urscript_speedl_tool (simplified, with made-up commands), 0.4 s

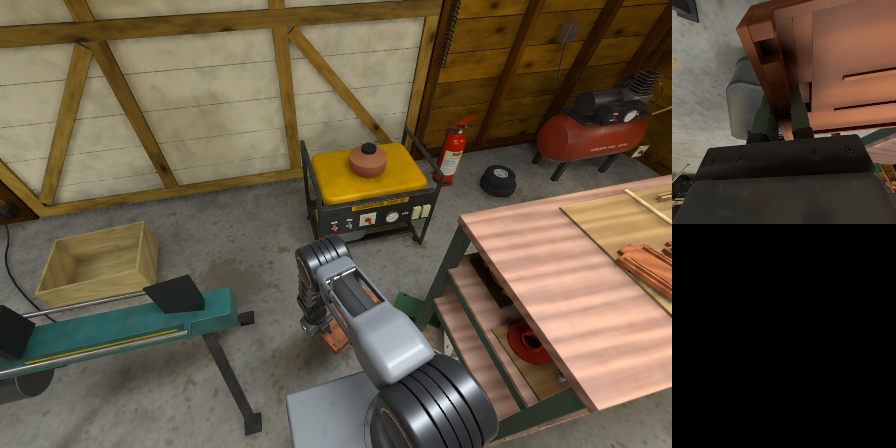R -56 1021 426, 9 99 -8, 72 -1 70, 18. Base. Head -16 48. Camera 1524, 0 74 67, 100 0 0

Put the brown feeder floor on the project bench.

speedl(in_tool([-0.044, 0.021, -0.225, 0.02, -0.01, 0.11]), a=5)
rq_move(254)
set_base([0.000, 0.000, 0.000])
set_head([0.00, 0.00])
